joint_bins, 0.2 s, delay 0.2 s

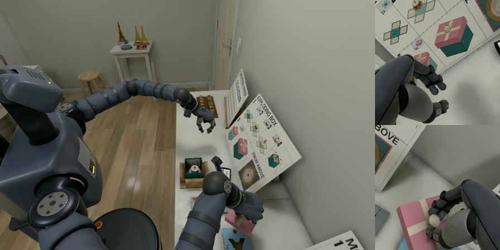R joints 84 69 -76 110 -122 80 -117, 555 -365 136, 1 0 -100, 93 -36 1, 15, tips 15 30 125, 24 60 126, 6 60 125, -10 42 58, -22 41 53. L joints 90 28 -83 88 66 -67 41, 636 52 137, 0 -1 -100, -93 37 0, 15, tips 15 -32 124, 24 -61 125, 6 -62 126, -10 -40 66, -22 -39 60. Torso joints 595. Base. Camera 288 -563 756, 29 71 -64, 91 -41 -4

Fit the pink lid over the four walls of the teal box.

126 118 129 143 129 128 129 1 128 128 128 128 128 128 128 128 128 128 128 128 128 128 128 128 128 130 118 132 130 117 39 128 128 128 128 128 128 128 128 128 128 128 128 128 128 128 128 128 128 128
